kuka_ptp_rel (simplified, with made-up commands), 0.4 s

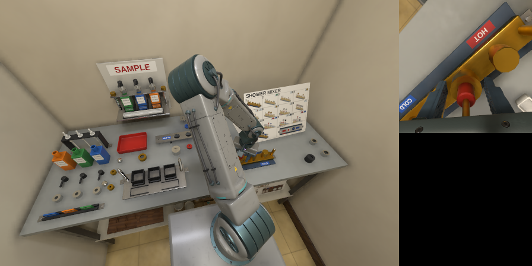R joints -24 43 -60 135 65 40 131, 372 -159 66, 0 -1 -100, 61 79 0, 52. Torso joints 548. Base. Head -12 49. Camera 1 134 736, 65 -13 -75, -20 -98 0

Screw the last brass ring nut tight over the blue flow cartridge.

PTP_REL {A1 -11.36, A2 -5.73, A3 -11.86, A4 -0.92, A5 -12.39, A6 5.61, A7 5.70}
GRIP(66.1)
